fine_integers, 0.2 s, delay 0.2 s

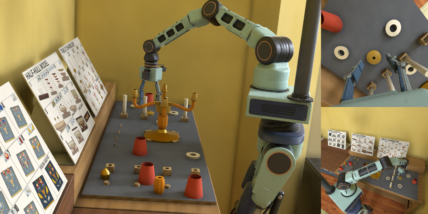R 588 -294 865, -1 -1 -100, -96 29 0, 81. Base. Camera 8 1759 1418, 24 -94 -26, -96 -26 6
58841,-29416,86479,18615,-25200,9,8141,0,0,0

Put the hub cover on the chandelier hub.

59049,-29535,83949,18674,-25266,37,8145,-20,-6,0
